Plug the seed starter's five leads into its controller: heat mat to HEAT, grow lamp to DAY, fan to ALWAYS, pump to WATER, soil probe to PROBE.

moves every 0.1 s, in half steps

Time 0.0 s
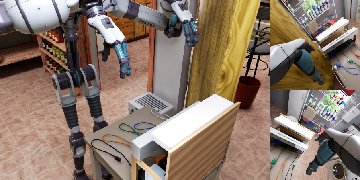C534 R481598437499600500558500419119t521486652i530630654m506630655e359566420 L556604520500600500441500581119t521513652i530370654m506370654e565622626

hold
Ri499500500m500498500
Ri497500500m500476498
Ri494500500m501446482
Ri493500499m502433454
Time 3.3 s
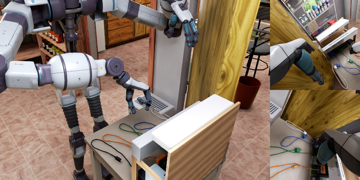C534 R507673470512595472592500539027t521525653i522592655m508554593e378599422 L556604520500600500441500581119t521513652i530370654m506370654e565622626

R521576533493464496500e532520507
R520576531493464496500
R519576525493462496500
R518576519494462494500
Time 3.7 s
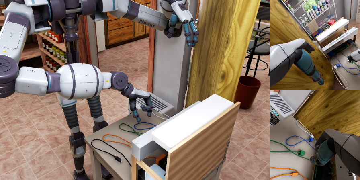C534 R512689476522593471579501562027t521525653i522592655m508554593e385603423 L556604520500600500441500581119t521513652i530370654m506370654e565622626

R516578513494462494500
R511576505494464494500
R508568498496468495500
R505554496498476496500
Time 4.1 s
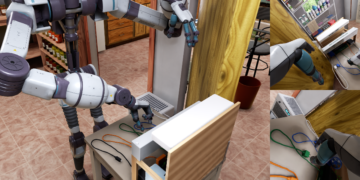C534 R515704477532591475562500579027t521525653i522592655m508554593e393601424 L556604519500600500441500581119t521513652i530370654m506370654e565622626

R503536495498484496500
R499520497499490497500
hold
hold
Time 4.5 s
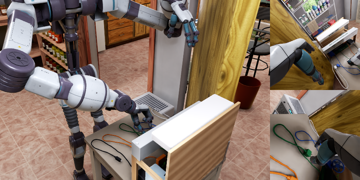C534 R515707476535590476557500582027t521525653i522592655m508554593e397598424 L556604519500600500441500581119t521513652i530370654m506370654e565622626

hold
R499502502t500501500
R499510502499498502500t500504500i500496500
R499522502499496502500t500506500i500495500
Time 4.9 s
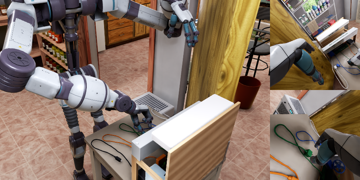C534 R515708476535591476556500583025t521527653i522590655m508554593e398598425 L556604519500600500441500581119t521513652i530370654m506370654e565622626

R501534503
R499540502500496500500t500504500i500495500
R499540502i500497500m500500499
R500530500t500506499i501493499m500500497
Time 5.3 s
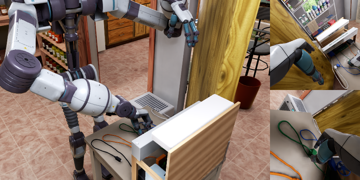C534 R515716477535591477554500584017t521532653i523585655m508554592e402599426 L556604519500600500441500581119t521513652i530370654m506370654e565622626

R499524502t500501500i500498500m500501500
R499514502t500504500i501496500m500500501
Ri500497501
Rt500504500i500496500
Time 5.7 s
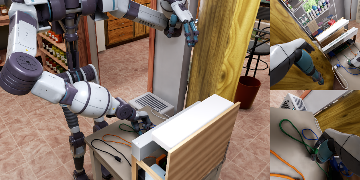C534 R515718477535591477554500584012t521535653i523581655m509554593e402602427 L556604519500600500441500581119t521513652i530370654m506370654e565622626

Rt500501499i500498499
Rt500508498i501492498m500500498
Rt501514496i502486496m500499496
Rt502517495i503484495
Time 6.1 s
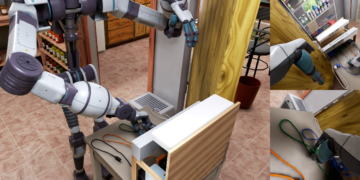C534 R515718477535591477554500584010t521536653i523579654m509554590e402602427 L556604519500600500441500581119t521513652i530370654m506370654e565622626

Rt502517495i503484495m500500496
Rt502517496m500500496
R501498498m500500496
R501486498502502501500m500500496
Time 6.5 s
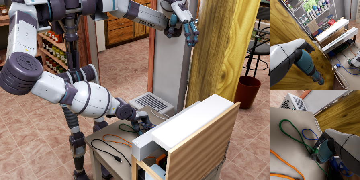C534 R515718477535591477554500584009t521537653i524579654m509554585e402602427 L556604519500600500441500581119t521513652i530370654m506370654e565622626

R499468497500504500500
R494446494500508500500m500500496
R488430485500510500500
R477420463500514500500m500500497
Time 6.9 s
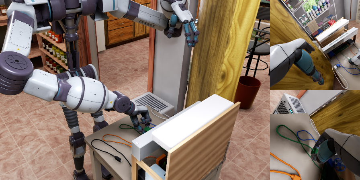C534 R513707475534591475559500581009t521537653i524579654m509554581e395600425 L556604519500600500441500581119t521513652i530370654m506370654e565622626

R464422442500514500500m500501498
R452430427502516501500e427438480
R450432421500514500500
R449434418500514500500t503516495m500501499
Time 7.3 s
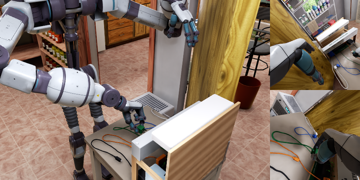C534 R504692460531591471567500574010t521537653i524579654m509555580e380589421 L556604519500600500441500581119t521513652i530370654m506370654e565622626

R448436419502516501500
R451436419502516501500
R454438418500514500500
R468446418499514502500
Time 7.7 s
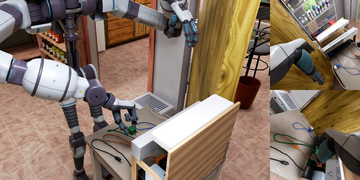C534 R494679443529591469575499567010t522537653i524579654m509556579e365577420 L556604519500600500441500581119t521513652i530370654m506370654e565622626

R485458422499512502500
R508472431
R521484440e516482498
R526492455e521492497
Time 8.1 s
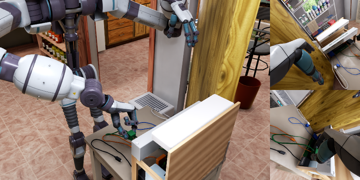C534 R495674430527591468577500564010t522537653i524579654m509556579e362572420 L556604519500600500441500581119t521513652i530370654m506370654e565622626

R520498470500502500500
R512498486
hold
hold
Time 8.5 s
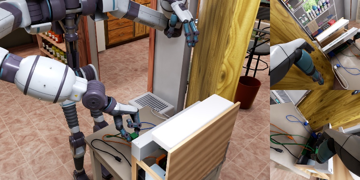C534 R497673427526591468578500563010t522537653i524579654m509556579e365572420 L556604519500600500441500581119t521513652i530370654m506370654e565622626

hold
hold
hold
R504500493
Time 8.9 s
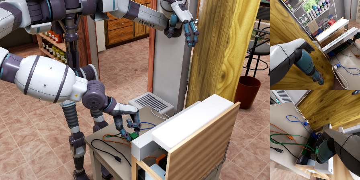C534 R497673427527591468578500563010t522537653i524579654m509556579e365572420 L556604519500600500441500581119t521513652i530370654m506370654e565622626

R508500488
R509500487
R508500488
R508500488
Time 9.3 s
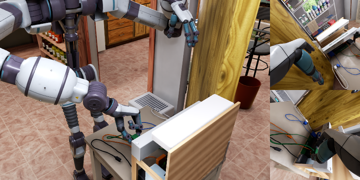C534 R499673425526591468578500563010t522537653i524579654m509556579e365573419 L556604519500600500441500581119t521513652i530370654m506370654e565622626

R508498491
R506500494
hold
hold
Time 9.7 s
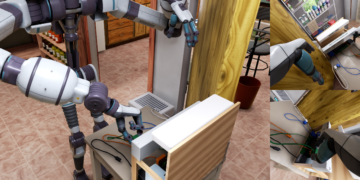C534 R500673424527591468578500563010t522537653i524579654m509556579e366574419 L556604520500600500441500581119t521513652i530370654m506370654e565622626

hold
R503500495t503524492i503477492
R507500490t503527491i503474491
R508500488t503528491
R509502487
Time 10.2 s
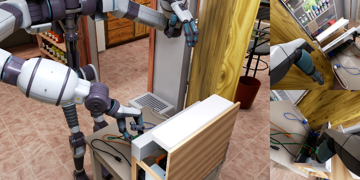C534 R500673423527591468577500563010t522537653i523579654m509556579e367575419 L556604520500600500441500581119t521513652i530370654m506370654e565622626

R509502487i505473490
R510502485t503527491
R511500483
R511502483
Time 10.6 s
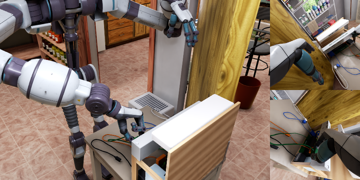C534 R502673421527591468577500563009t523538653i525579655m509556579e367576419 L556604520500600500441500581119t521513652i530370654m506370654e565622626

hold
R508504488
hold
hold
R504504493t500514496i501486496e504492501
